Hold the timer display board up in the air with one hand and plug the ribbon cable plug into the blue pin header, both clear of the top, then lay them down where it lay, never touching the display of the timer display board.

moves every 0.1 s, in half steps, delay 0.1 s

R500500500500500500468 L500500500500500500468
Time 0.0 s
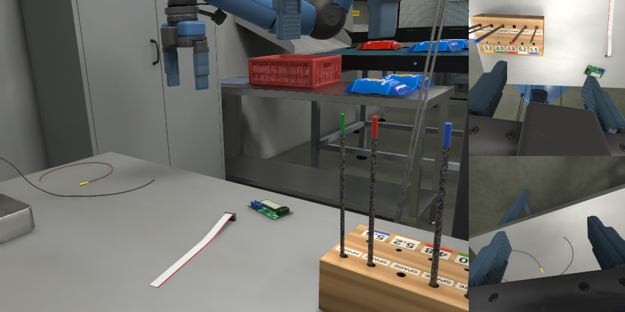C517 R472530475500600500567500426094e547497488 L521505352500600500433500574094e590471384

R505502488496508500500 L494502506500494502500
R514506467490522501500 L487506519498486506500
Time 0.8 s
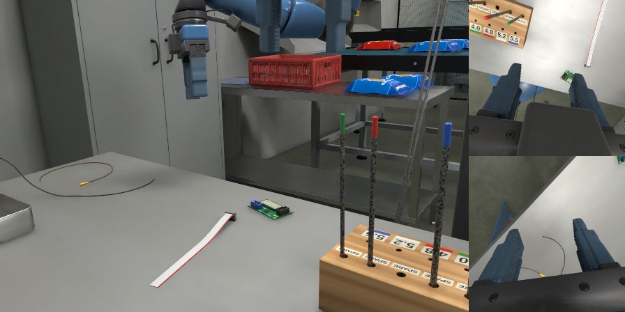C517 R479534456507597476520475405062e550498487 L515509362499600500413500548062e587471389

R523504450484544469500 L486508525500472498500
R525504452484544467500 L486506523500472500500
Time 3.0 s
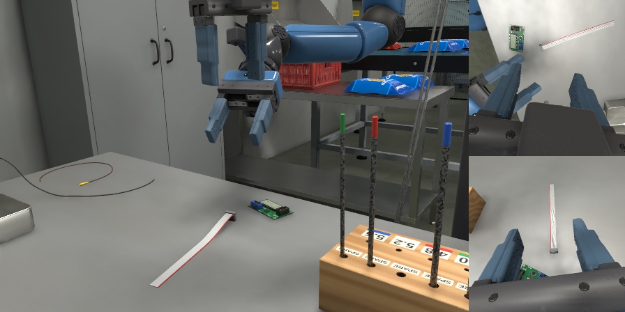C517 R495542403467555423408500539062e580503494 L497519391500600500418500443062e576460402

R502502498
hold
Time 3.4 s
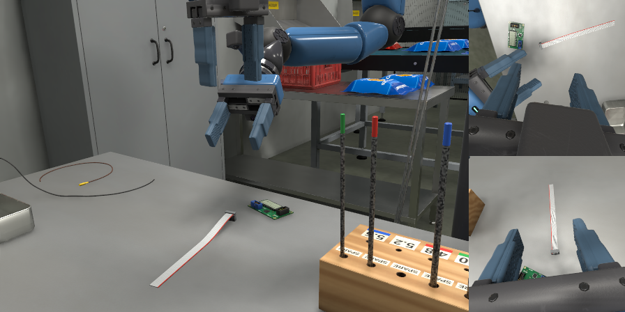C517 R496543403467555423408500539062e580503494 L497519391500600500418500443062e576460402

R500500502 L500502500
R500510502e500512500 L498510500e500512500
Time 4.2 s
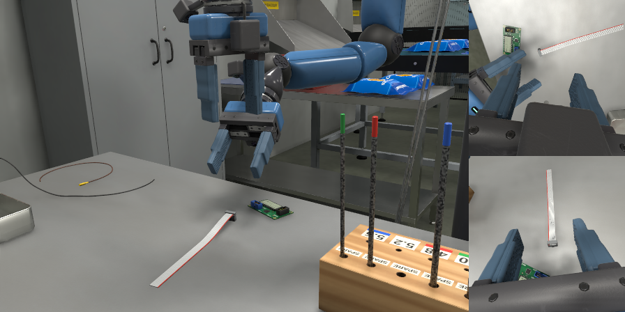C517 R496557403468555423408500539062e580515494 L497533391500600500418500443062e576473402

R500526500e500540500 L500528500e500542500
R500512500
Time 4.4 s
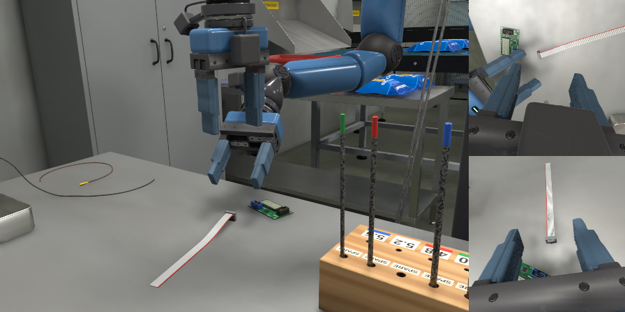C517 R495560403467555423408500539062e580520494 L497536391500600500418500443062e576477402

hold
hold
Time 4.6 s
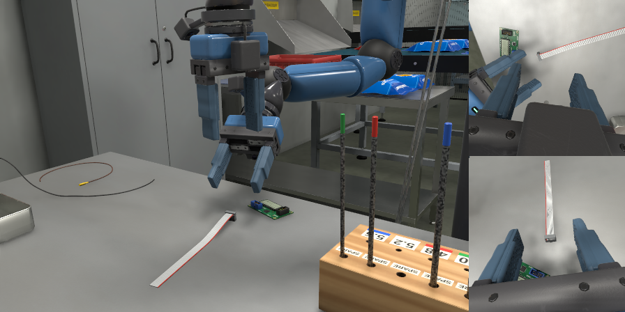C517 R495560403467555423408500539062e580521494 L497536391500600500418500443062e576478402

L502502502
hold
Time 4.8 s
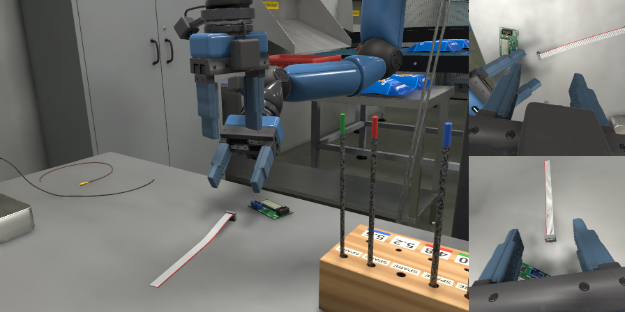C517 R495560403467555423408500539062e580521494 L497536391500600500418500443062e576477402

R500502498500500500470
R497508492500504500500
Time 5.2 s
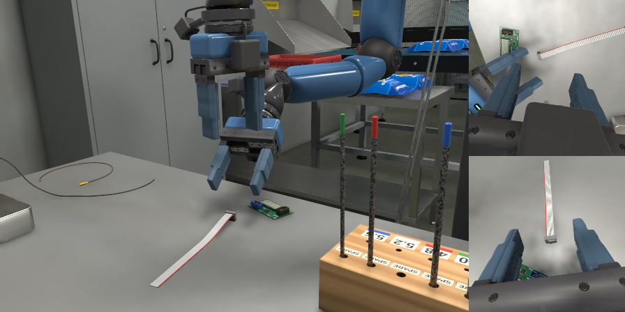C517 R495562401465555424409500542062e579521493 L497536391500600500418500443062e576478402

R493528482500508500500
R493526488
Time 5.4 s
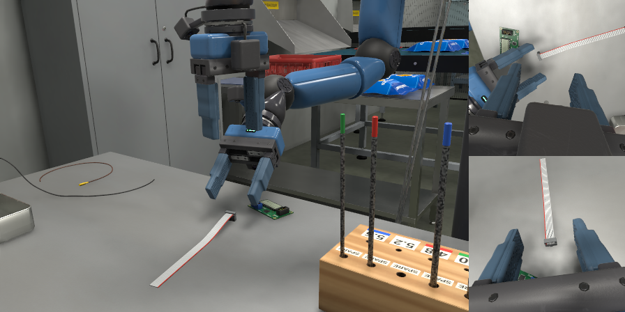C517 R494565400463555425410500544062e578521493 L497536391500600500418500443062e576478402

R497522492500502500500
R500516496
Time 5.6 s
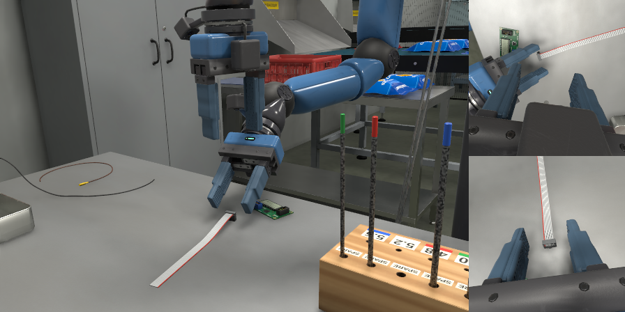C517 R493568398463555426411500545041e577520491 L497536391500600500418500443062e576478402

R500510498
hold
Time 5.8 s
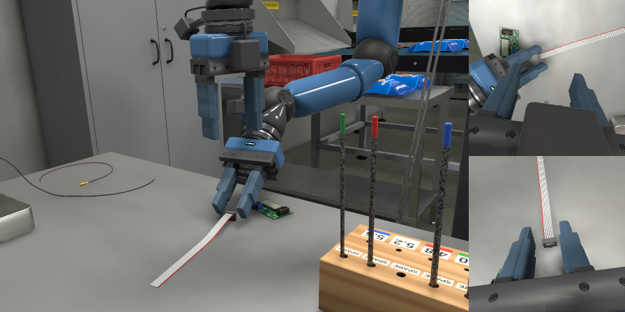C517 R493569398462555426411500545032e577520491 L497536391500600500418500443062e576478402

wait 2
R500500500500500500468
hold
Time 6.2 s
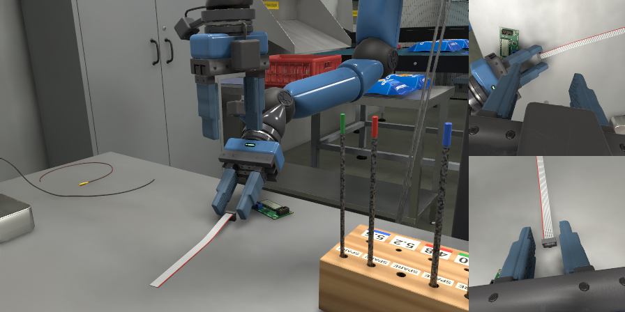C517 R493570398462555426411500545032e576520491 L497536391500600500418500443062e576478402

hold
hold
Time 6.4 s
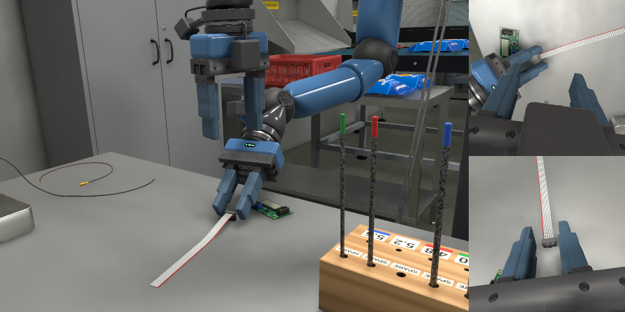C517 R493570398462555426411500545017e576520491 L497536391500600500418500443062e576478402

hold
hold
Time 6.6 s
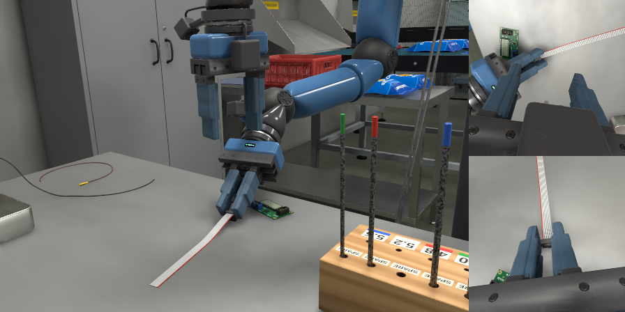C517 R493570398462555426411500545017e576520491 L497536391500600500418500443062e576478402

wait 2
R498494502 L504500502
R496486502 L510502503
R478478505 L523508510
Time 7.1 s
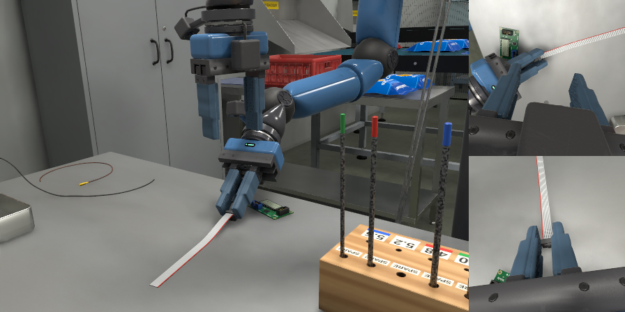C517 R493569398462555426411500545017e576520491 L497536391500600500418500443062e577479403

R451472511 L537516520
R423468517 L548534527500498500500
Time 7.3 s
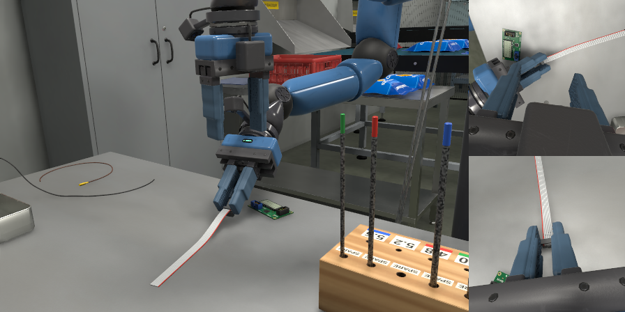C517 R491567399462555426411500546017e576520490 L499537392500600500418500443062e578481403

R405466522 L548550533
R401462525 L541570539
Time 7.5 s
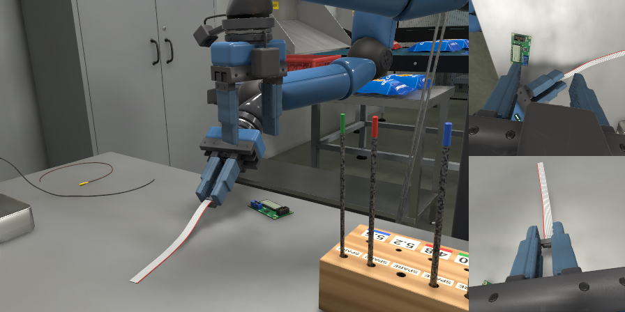C517 R480563401462555426411500545017e568519486 L506542396500600500418500442062e586492406

R407458524 L529588542
R423460521 L519586537
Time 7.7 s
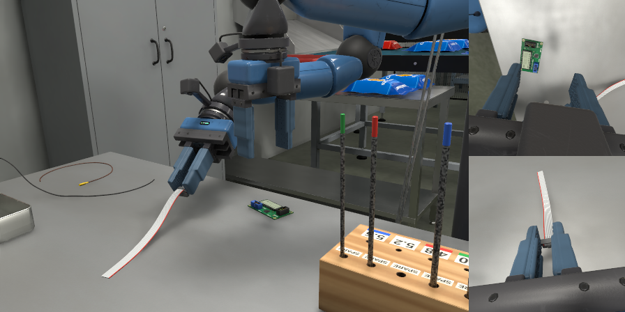C517 R470558404462555426411500545017e560518484 L510550400500600500418500442062e590496408

R441466518 L512570525
R463476511 L505542514
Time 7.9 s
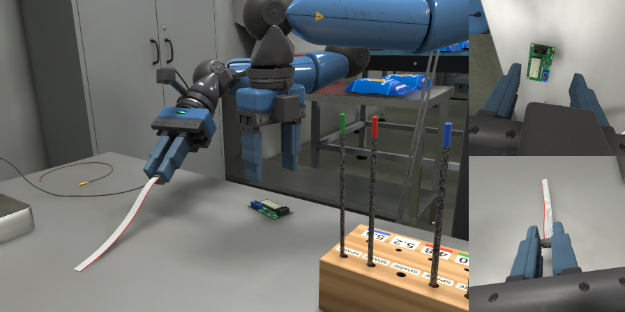C517 R461554406462555426411500545017e555516483 L511560404500600500418500442062e591497410

L502516504
L502502500
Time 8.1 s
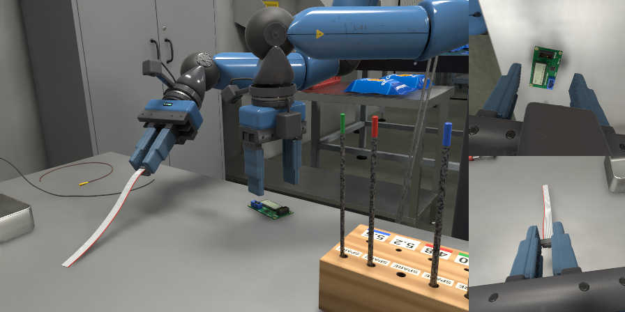C517 R458552407462555426411500545017e554516482 L512563405500600500418500442062e591497410

hold
hold
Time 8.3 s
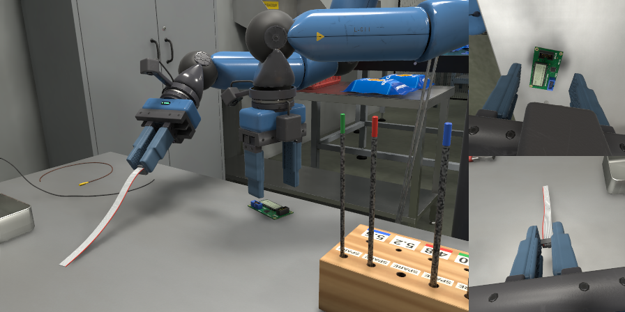C517 R458552407462555426411500545017e554516482 L512564405500600500418500442062e591497410

L500500500
L500502500500500500494
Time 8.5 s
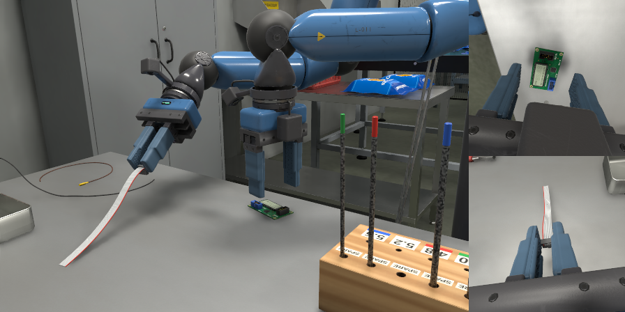C517 R458552407462555426411500545017e554516482 L512563405500600500418500442062e591497410

L504512494
L509522489
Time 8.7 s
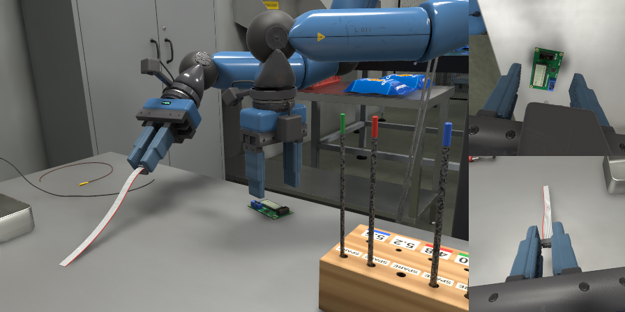C517 R458552407462555426411500545017e554516482 L512564405500600500418500442061e592497410

R500498500 L509530487
L507532489
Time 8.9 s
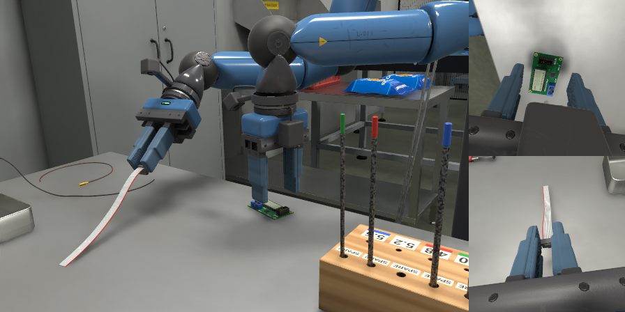C517 R458552407462555426411500545017e554516482 L513567403500600500419500442056e592498409

L506530494
L504524498
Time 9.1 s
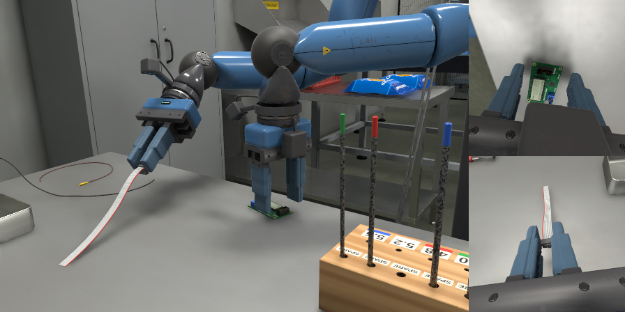C517 R458552407462555426411500545017e554516482 L514571402500600500418500442056e592498409

L500516500
L498510500
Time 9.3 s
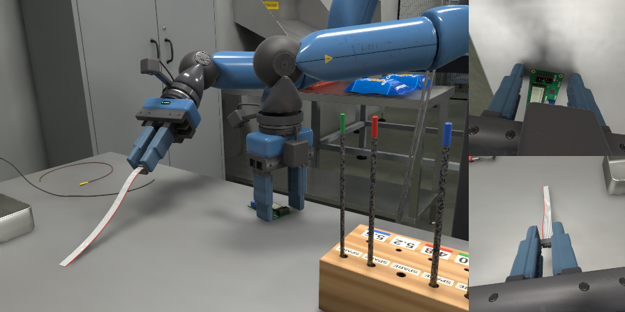C517 R458552407462555426411500545017e554516482 L514573402500600500418500442056e592498409

hold
hold
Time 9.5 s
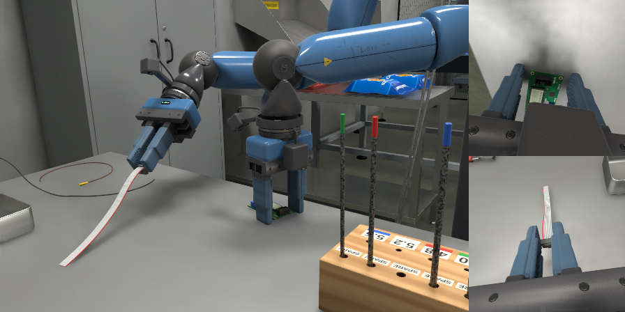C517 R458552407462555426411500545017e554516482 L514574402500600500419500442056e591497409

hold
hold
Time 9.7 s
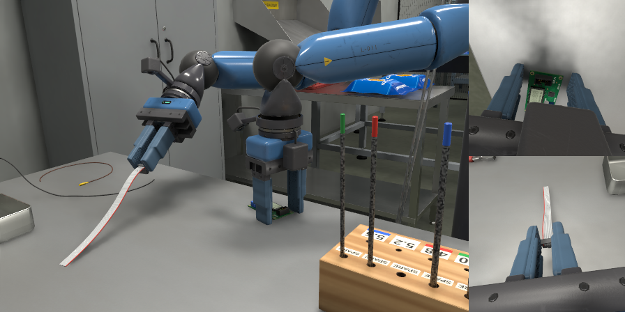C517 R458552407462555426411500545017e554516482 L514574402500600500418500442056e591497409

L502504502500500500460
R500500500 L502504502500500500460
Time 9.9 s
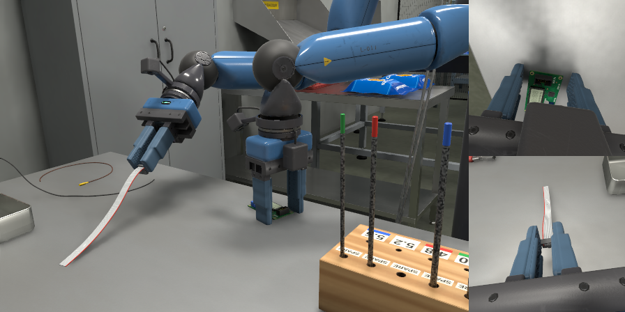C517 R458552407462555426411500545017e554516482 L514574402500600500418500442056e591497409

L502504502500500500460
L502504502500500500460
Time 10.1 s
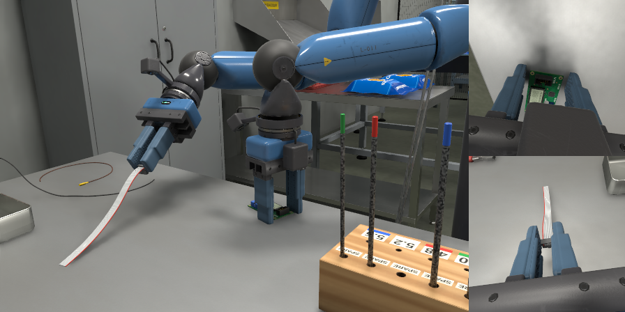C517 R458552407462555426411500545017e554516482 L514574402500600500419500442043e591497409

L500504500500500500460
hold
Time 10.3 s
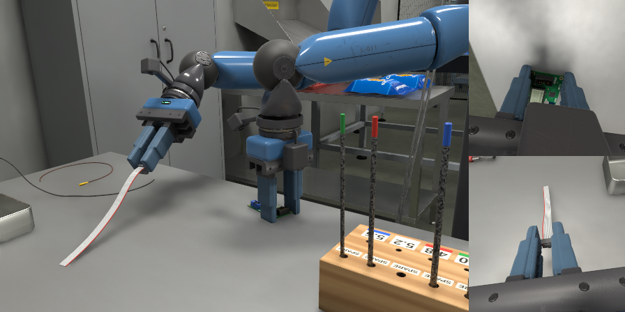C517 R458552407462555426411500545017e554516482 L514574402500600500419500442039e591497409

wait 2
R500500500 L500502500
R510500501500496500500 L500496500
R524502504500490500500 L502484498500502500500
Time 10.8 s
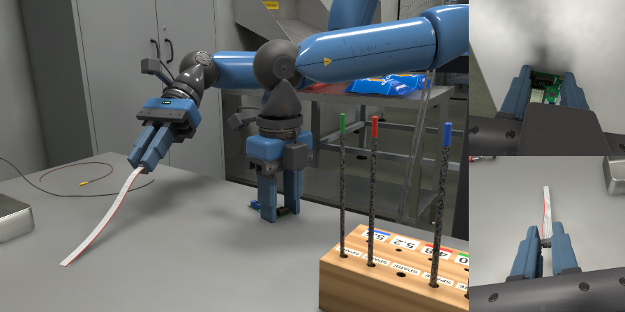C517 R459552407462555426411500545017e554516483 L514574402500600500419500442039e592497409

R551504511500480500500 L507466489500510500500
R575502517500470500500 L511452481500520500500
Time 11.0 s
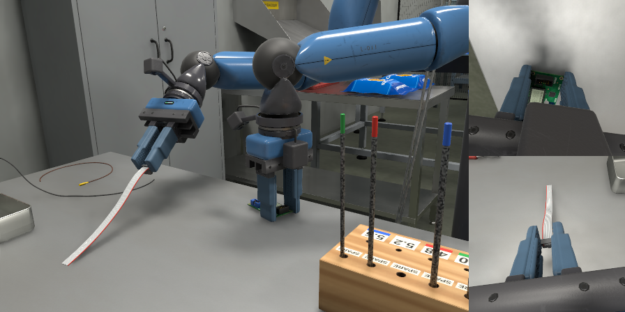C517 R462553408466556424409500541017e557517484 L514571402500600500418500443039e593499408

R585502518500464500500 L514450473500532500500
R583502516500462500500 L516458467500544500500
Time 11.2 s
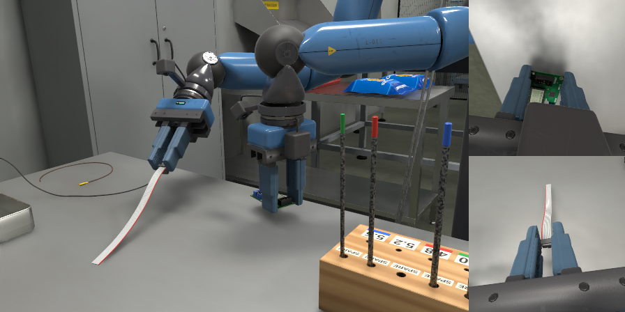C517 R469553409473556421405500532017e559518485 L515567400500600500414500449039e594499408

R581502515500462500500 L514464465500550500500
R577500513500462500500 L514468465500550500500
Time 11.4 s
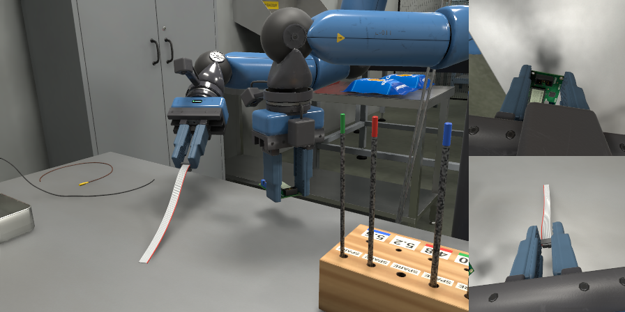C517 R480553411487556418401500515017e564519488 L517561395499600500405499468039e597501406

R577500511500464500500 L514470467500550500500
R579498511500464498500 L514472469500550498500
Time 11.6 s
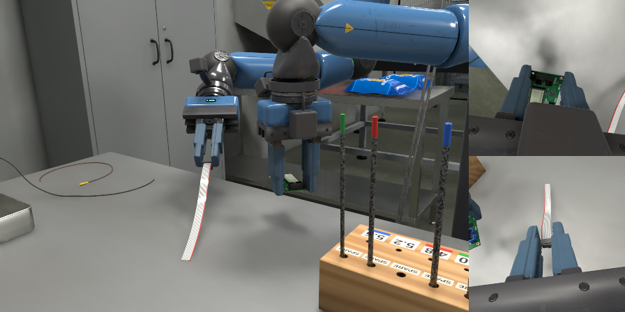C517 R489553413498556417400499502017e566519489 L519558392499600500401499487039e598502404

R581496511500462498500 L516476473500550498500
R583494510500462500500 L514478475500550500500
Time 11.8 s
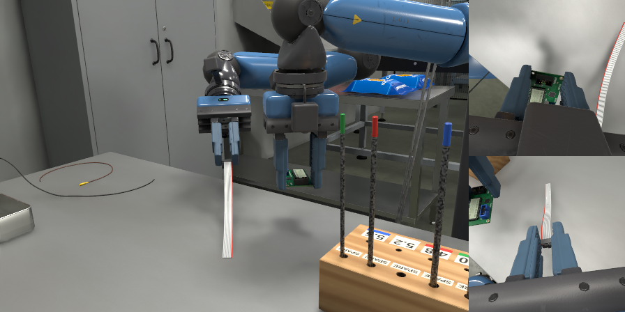C517 R497553414510556417401500488017e568520489 L520555388500600500400500506039e599502403

R587492508500464500500 L514482477500550500500
R591490506500464498500 L515484481498550500500
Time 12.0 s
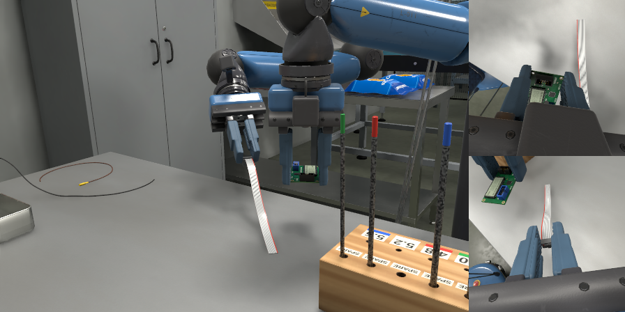C517 R504552415518556419402499478017e569520490 L521553386500600500402500520039e599503402

R596486502500462498500 L515488487498550500500
R602482497500462500500 L516492493500550500500
